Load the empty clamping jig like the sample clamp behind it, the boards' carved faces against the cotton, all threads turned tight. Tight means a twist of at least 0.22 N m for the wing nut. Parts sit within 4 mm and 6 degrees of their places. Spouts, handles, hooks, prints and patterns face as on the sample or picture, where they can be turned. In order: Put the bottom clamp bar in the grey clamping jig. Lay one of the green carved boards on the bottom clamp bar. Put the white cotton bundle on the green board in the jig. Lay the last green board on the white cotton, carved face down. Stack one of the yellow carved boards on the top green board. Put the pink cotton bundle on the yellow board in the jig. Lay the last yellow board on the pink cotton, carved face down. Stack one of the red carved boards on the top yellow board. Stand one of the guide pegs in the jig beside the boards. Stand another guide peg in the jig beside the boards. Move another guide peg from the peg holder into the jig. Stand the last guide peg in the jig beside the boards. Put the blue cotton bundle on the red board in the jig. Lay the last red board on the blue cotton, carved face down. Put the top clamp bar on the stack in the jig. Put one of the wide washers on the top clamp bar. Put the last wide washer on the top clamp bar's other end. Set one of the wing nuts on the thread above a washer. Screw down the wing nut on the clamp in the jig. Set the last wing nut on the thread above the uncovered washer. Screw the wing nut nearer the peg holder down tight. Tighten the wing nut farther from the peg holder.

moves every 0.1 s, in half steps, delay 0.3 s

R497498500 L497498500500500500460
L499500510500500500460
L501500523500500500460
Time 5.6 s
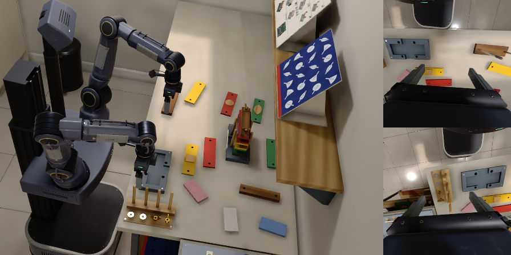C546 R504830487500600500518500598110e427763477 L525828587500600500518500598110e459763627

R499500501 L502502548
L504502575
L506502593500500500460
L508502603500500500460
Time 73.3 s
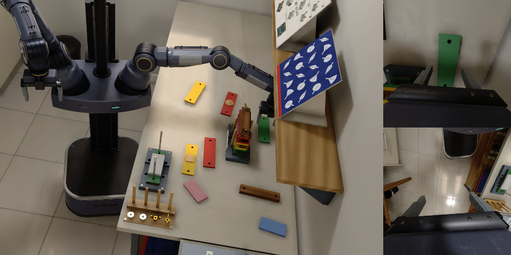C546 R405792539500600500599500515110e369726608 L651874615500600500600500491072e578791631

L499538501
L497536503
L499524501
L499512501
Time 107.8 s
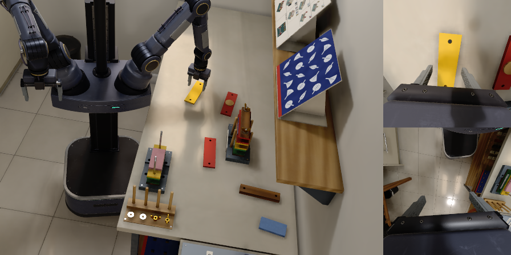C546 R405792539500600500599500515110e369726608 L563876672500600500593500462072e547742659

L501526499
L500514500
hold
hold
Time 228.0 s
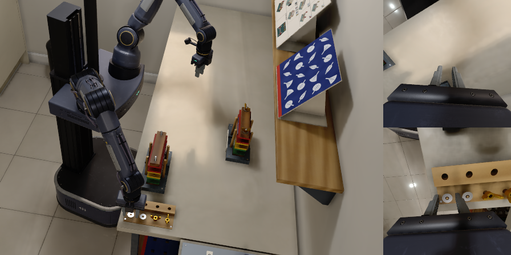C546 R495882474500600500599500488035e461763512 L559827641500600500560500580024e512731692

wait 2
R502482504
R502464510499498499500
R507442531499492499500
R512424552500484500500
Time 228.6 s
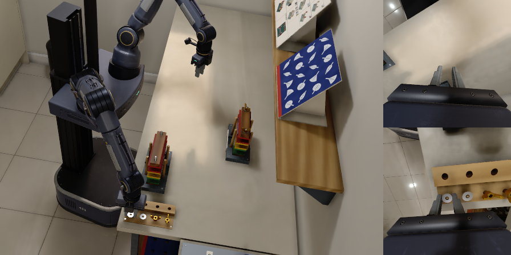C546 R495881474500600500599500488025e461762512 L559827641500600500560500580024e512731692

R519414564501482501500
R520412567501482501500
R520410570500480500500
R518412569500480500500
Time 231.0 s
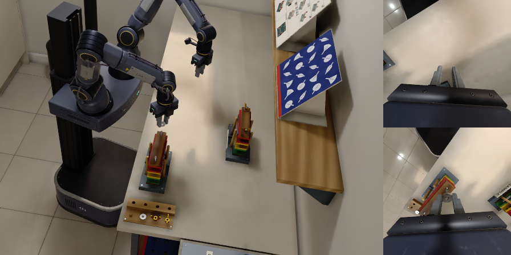C546 R519827552500600500578500562025e451729546 L559827641500600500560500580024e512731692

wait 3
R500512500
R500526500
R497538500
R497540500501500501500
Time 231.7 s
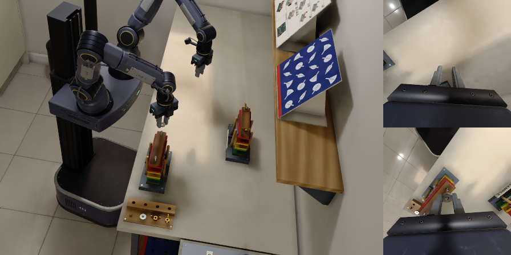C546 R519828552500600500578500562025e452730545 L559827641500600500560500580024e512731692

R497532500
R497520500
R497516500
R497518500
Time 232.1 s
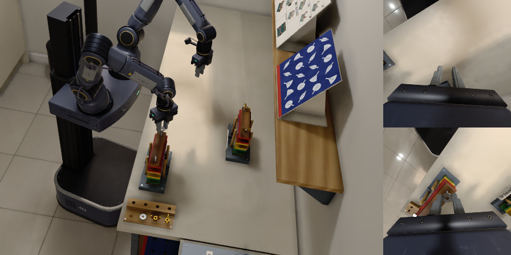C546 R519836552499600500578500562025e456731544 L559827641500600500560500580024e512731692

R499522501
R499522501
R497514500
R497504500
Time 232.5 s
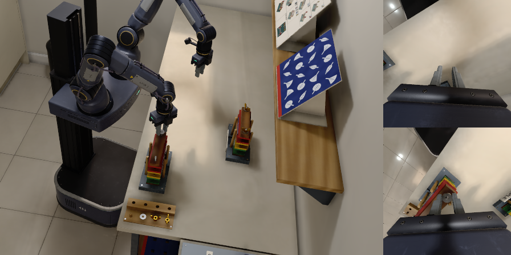C546 R519840552500600500578500562025e458732543 L559827641500600500560500580024e512731692

hold
hold
R499498501500500500511
hold
hold
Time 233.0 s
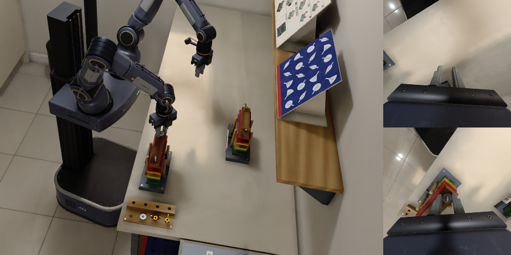C546 R519842552500600500578500562025e459733543 L559827641500600500560500580024e512731692

hold
R497496500
R499484499
R500470500
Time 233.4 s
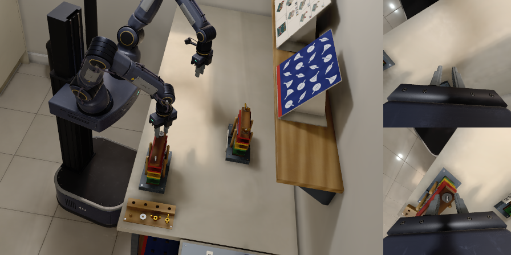C546 R519842552500600500578500562036e459733543 L559827641500600500560500580024e512731692

R499454499
R495446493499500499504
R493462469
R491482442
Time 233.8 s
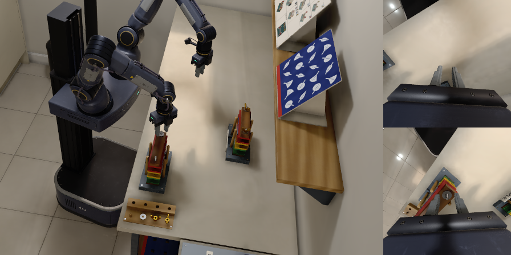C546 R519836552500600500578500562036e456731544 L559827641500600500560500580024e512731692

R487496417
R482496402
R482498393
R482498390
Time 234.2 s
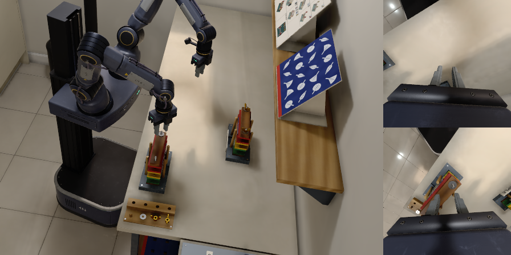C546 R518831541500600500578500562040e451731543 L559827641500600500560500580024e512732692

R482504390
R482512396e504520466
R482526396
R485542402
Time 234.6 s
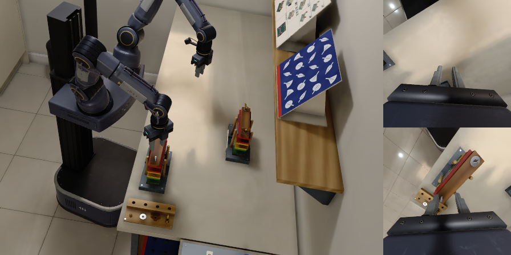C546 R514831519500600500578500562040e450732539 L559827641500600500560500580024e512731692

R487558414
R486570421
R487578428
R487582431
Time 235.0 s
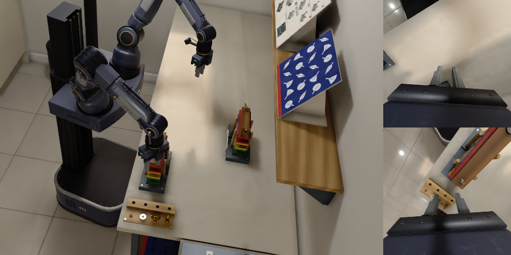C546 R511839499500600500578500562040e453739530 L559827641500600500560500580024e512731692

R489584435
R489586435
R489584438
R491578445
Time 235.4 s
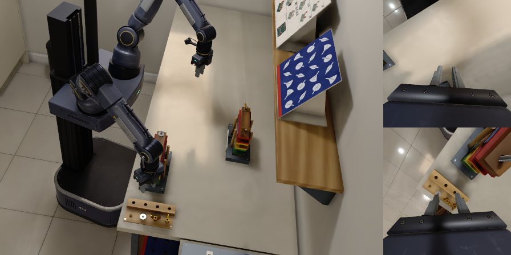C546 R509856484500600500578500562040e459750521 L559827641500600500560500580024e512731692

R494562465
R497544486
R499520499
hold
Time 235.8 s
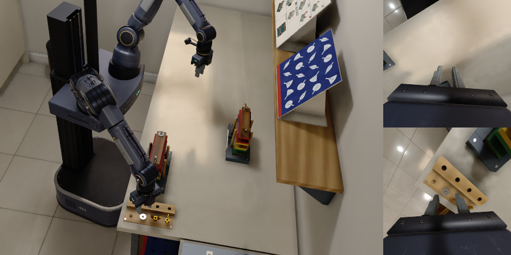C546 R508873473500600500578500562040e463763512 L559827641500600500560500580024e512731692

hold
hold
hold
hold
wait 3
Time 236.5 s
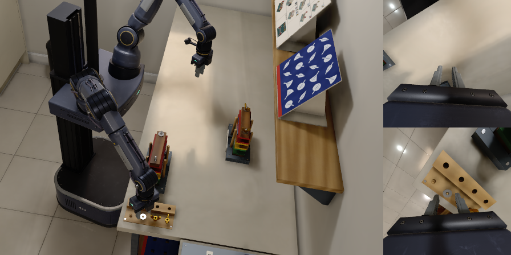C546 R508875472500600500578500562040e463765512 L559827641500600500560500580024e512731692

hold
hold
R500508503
R499520504
R499528504
R499526501500502500500
R499516501
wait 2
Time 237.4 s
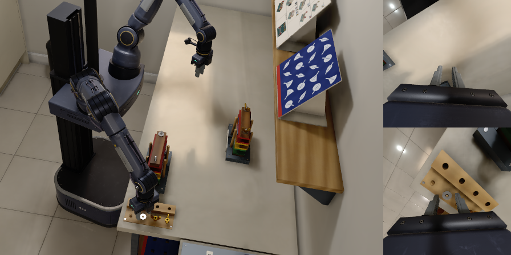C546 R508880473500600500578500562040e465768510 L559827641500600500560500580024e512731692

R499498501500500500474
hold
hold
hold
hold
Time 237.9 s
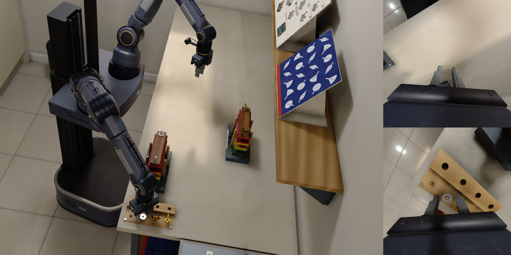C546 R507881473500600500579500562040e465768510 L559827641500600500560500580024e512731692

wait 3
R500480503e492492500
R500460506500498500500
R501430514500492500500
R505412532500484500500
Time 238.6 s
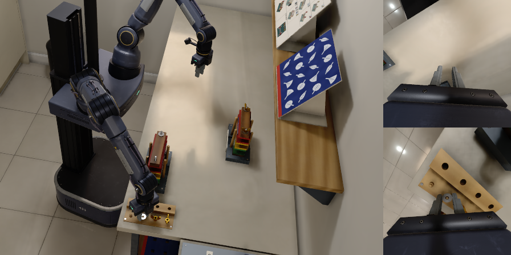C546 R508881473500600500579500562025e464768510 L559827641500600500560500580024e512731692

R508404553500474500500
R510406569500464500500
R512408579500460500500
R513410577500460500500
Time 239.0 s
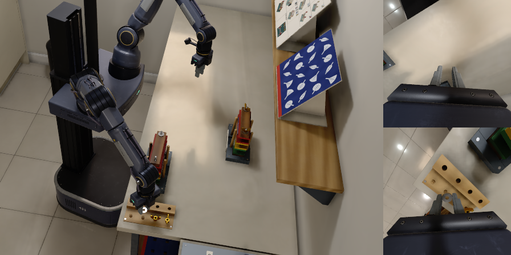C546 R508867477500600500574500567025e460756516 L559827641500600500560500580024e512731692

R512410579501460501500
R512408579501460501500
R513412577500460500500
R513414577500460500500
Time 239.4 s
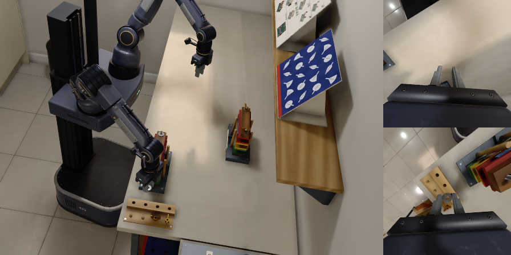C546 R511848492500600499552500585025e454743526 L559827641500600500560500580024e512731692

R511422573501464501500
R510434566501468501500
R506466546500476500500
R502496524500488500500
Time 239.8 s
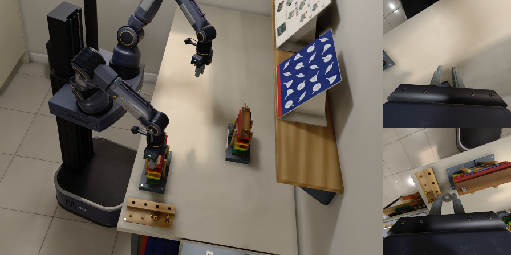C546 R514830508500600499526501597025e448735535 L559827641500600500560500580024e512731692

R500514508
R500516503
R499512501
hold
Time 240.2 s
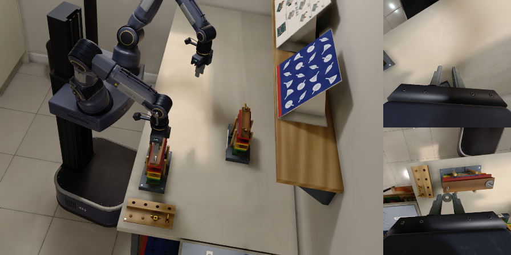C546 R515824516500600500512500599025e447733537 L559827641500600500560500580024e512731692

hold
hold
hold
hold
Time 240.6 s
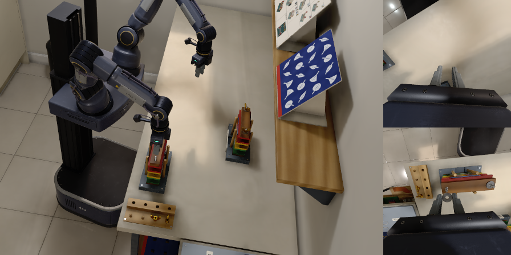C546 R515827516500600500512500599025e448734536 L559827641500600500560500580024e512731692

R497500500
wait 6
R497508500
R497520500500498500500
R497532500
R499536501
R499530501
